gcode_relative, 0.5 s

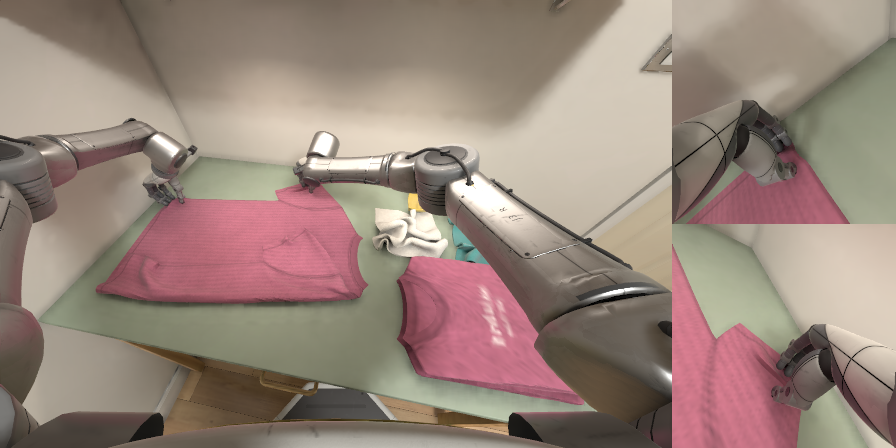R 797 103 777, 0 0 -100, 86 50 0, 25, tips 15 30 134, 25 72 135, 6 69 135, -11 66 132. L 732 557 777, 0 0 -100, -21 -98 0, 26, tips 15 -29 134, 25 -72 135, 7 -71 135, -11 -69 131. Base. Head 0 49. Camera 135 2 1333, 66 0 -76, 0 -100 0

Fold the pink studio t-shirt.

T1 G91 G1 X-5.1 Y-2.8 Z0.2 A0.0 B0.0 C0.0 S10.4
T1 M100 (thumb) 1.7 4.9 0.7
T1 M100 (index) 0.1 -7.1 0.2
T1 M100 (middle) 0.0 -7.9 0.3
T1 M100 (ring) 0.0 -7.8 -0.4
T2 G91 G1 X-0.9 Y-3.4 Z0.2 A0.0 B0.0 C0.0 S10.7
T2 M100 (thumb) 0.7 -5.7 0.3
T2 M100 (index) 0.0 6.1 0.1
T2 M100 (middle) 0.0 6.5 0.2
T2 M100 (ring) 0.0 7.6 0.1
